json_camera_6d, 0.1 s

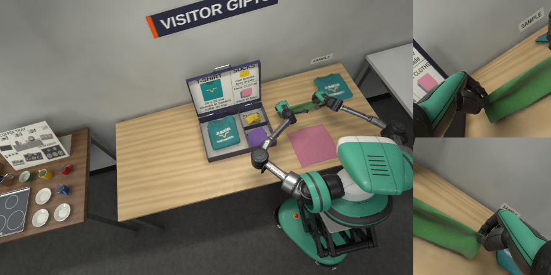R 723 -248 1598, 1 20 98, -23 -95 20, 0, tips 13 41 124, 17 56 126, 4 55 124, -12 49 122, -27 52 110. L 520 -191 1602, 18 15 97, 24 95 -19, 1, tips 18 -38 124, 21 -55 126, 3 -53 125, -12 -47 122, -28 -49 109. Base. Camera 2270, -16 -46 -87
{"right": {"position": [0.723, -0.248, 1.598], "rotation": [-0.973, 0.228, -0.041, -0.232, -0.953, 0.197], "gripper": 0.000, "thumb": [0.013, 0.041, 0.124], "index": [0.017, 0.056, 0.126], "middle": [0.004, 0.055, 0.124], "ring": [-0.012, 0.049, 0.122], "little": [-0.027, 0.052, 0.110]}, "left": {"position": [0.520, -0.191, 1.602], "rotation": [0.953, -0.270, -0.136, 0.242, 0.951, -0.192], "gripper": 0.001, "thumb": [0.018, -0.038, 0.124], "index": [0.021, -0.055, 0.126], "middle": [0.003, -0.053, 0.125], "ring": [-0.012, -0.047, 0.122], "little": [-0.028, -0.049, 0.109]}, "base": [0.000, 0.000, 0.000]}

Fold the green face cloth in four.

{"right": {"position": [0.727, -0.234, 1.602], "rotation": [-0.973, 0.229, -0.040, -0.233, -0.953, 0.192], "gripper": 0.000, "thumb": [0.019, 0.070, 0.109], "index": [0.020, 0.036, 0.118], "middle": [0.004, 0.049, 0.122], "ring": [-0.012, 0.049, 0.122], "little": [-0.027, 0.052, 0.110]}, "left": {"position": [0.523, -0.177, 1.606], "rotation": [0.955, -0.268, -0.131, 0.241, 0.952, -0.189], "gripper": 0.000, "thumb": [0.019, -0.070, 0.109], "index": [0.019, -0.035, 0.118], "middle": [0.004, -0.046, 0.121], "ring": [-0.012, -0.047, 0.122], "little": [-0.028, -0.049, 0.109]}, "base": [0.000, 0.000, 0.000]}
